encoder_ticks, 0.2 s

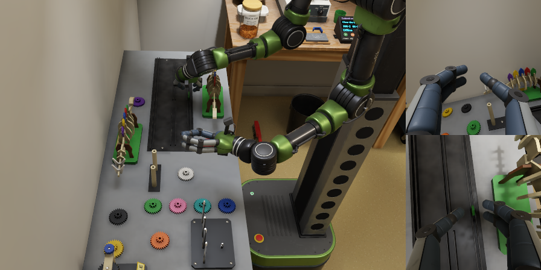R joints -20 3 82 -39 -62 -158, 508 -195 935, -9 -47 -88, -100 4 8, 32, tips 0 -25 146, 12 24 147, -12 24 147. L joints 32 -17 100 85 -71 -25, 526 280 1127, 99 -5 12, -1 -94 -34, 22, tips 0 20 145, 12 -19 147, -12 -19 147. Torso joints 830. Base. Camera 546 1059 1945, -6 -69 -72, -100 4 5
1825,2087,2985,1604,1337,249,32,0,-25,146,12,24,147,-12,24,147,2407,1854,3189,3012,1235,1768,22,0,20,145,12,-19,147,-12,-19,147,830,0,0,2048

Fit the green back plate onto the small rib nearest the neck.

1826,2086,2979,1602,1346,253,31,0,-25,146,12,24,147,-12,24,147,2407,1854,3189,3012,1235,1767,22,0,20,145,12,-19,147,-12,-19,147,830,0,0,2048
